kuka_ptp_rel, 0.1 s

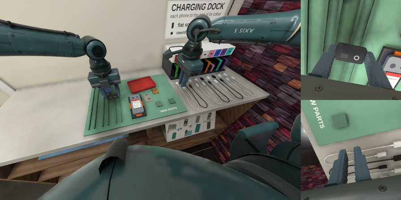R joints 123 55 -118 110 -73 84 -41, 425 -259 108, 1 0 -100, 100 1 1, 12. L joints 116 18 -120 90 116 -70 62, 479 65 62, 0 -1 -100, 1 -100 1, 49. Torso joints 247. Base. Head -15 47. Camera 106 -21 394, 65 -18 -74, -26 -97 0

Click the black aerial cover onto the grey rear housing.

R: PTP_REL {A1 0.03, A2 -0.02, A3 0.02, A4 -0.04, A5 0.05, A6 0.05, A7 -0.02}
L: PTP_REL {A1 -0.13, A2 -2.72, A3 0.92, A4 -1.10, A5 0.58, A6 -0.20, A7 1.73}
L: GRIP(38.6)
